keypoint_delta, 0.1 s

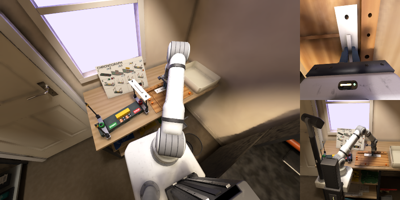R 151 744 707, -6 100 -2, -50 -1 86, 11. Base. Head -23 54. Camera 776, 0 81 59, 100 0 0

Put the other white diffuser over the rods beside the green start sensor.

R500495500494500510505501491 B500500500
